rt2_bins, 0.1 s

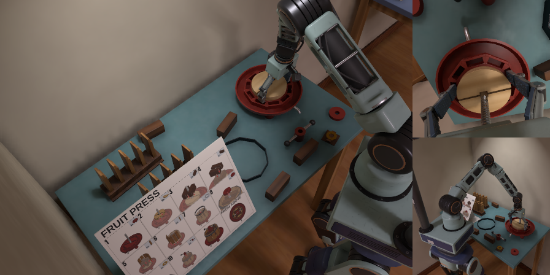R 443 -323 844, 12 -5 -99, 30 96 -1, 127. Base. Camera 132 596 1919, 33 -47 -82, -87 -49 -7

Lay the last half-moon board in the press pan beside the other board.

0 128 128 128 128 128 128 0 128 128 128
